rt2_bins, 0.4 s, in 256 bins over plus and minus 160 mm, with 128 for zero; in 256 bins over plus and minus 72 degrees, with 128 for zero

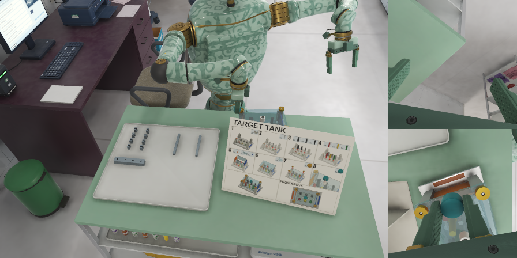R 438 -105 165, -1 0 -100, -91 41 1, 29. L 428 378 231, 38 0 -92, 0 100 0, 110. Base. Camera 1312 -477 1056, -67 13 -73, 28 96 -8

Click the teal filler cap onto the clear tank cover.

0 154 189 128 128 128 128 255 128 128 128 128 128 128 0 128 128 128
